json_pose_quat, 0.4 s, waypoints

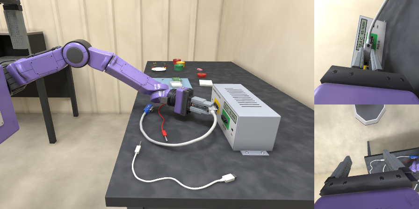R 344 -101 1111, 0 0 -100, 0 100 0, 94. L 808 168 873, 82 -57 -5, -6 0 -100, 19. Camera 642 -494 1157, -2 92 -38, 100 2 0
{"right": {"position": [0.344, -0.101, 1.111], "rotation": [0.000, 0.001, 1.000, 0.000], "gripper": 0.094}, "left": {"position": [0.808, 0.168, 0.873], "rotation": [0.308, -0.344, 0.637, -0.617], "gripper": 0.019}}

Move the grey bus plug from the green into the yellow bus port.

{"right": {"position": [0.345, -0.100, 1.111]}, "left": {"position": [0.808, 0.220, 0.863], "rotation": [0.313, -0.339, 0.634, -0.620], "gripper": 0.000}}
